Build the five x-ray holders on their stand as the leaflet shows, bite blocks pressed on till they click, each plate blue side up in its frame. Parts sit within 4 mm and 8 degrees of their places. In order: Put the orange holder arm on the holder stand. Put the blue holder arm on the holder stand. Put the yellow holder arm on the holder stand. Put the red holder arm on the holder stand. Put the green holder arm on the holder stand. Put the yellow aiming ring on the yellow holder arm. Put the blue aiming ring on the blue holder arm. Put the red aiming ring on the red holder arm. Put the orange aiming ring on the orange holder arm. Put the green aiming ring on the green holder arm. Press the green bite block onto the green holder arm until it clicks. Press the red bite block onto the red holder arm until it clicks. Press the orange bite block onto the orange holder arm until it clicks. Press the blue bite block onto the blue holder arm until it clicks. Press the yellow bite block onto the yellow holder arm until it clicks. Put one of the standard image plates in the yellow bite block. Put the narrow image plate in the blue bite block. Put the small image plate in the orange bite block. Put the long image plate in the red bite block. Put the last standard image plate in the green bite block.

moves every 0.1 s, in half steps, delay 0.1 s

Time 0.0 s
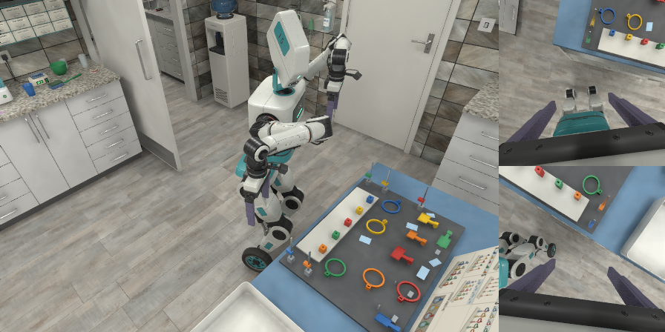C540 R503712448500600500463500407128e559660496 L586692568500600500463500407128e604639640

hold
B500500498
B500500491
B500500482
B500500473
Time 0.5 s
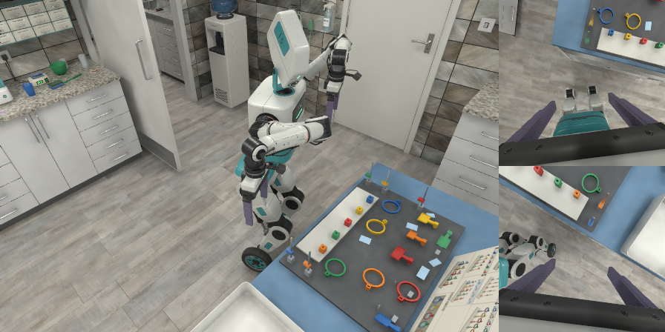C540 R499712449500600500461500408128e556660495 L585692566500600500461500408128e605639638

R498500500 B500500464
B500500456
R498500500 B500500449
L499500498 B500500442
